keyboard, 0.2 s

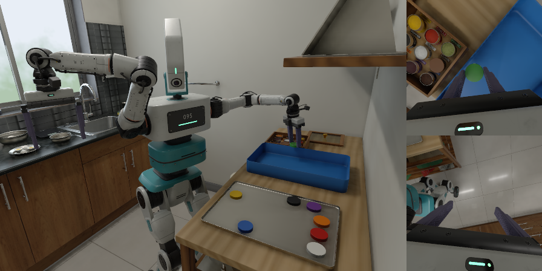R -487 254 757, 0 100 0, -79 0 -61, 128. L 515 505 1304, 16 99 5, 31 -1 -95, 55. Base. Camera 614, -1 32 95, 100 3 0

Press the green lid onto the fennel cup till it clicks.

L> d22 w42 q1 x8
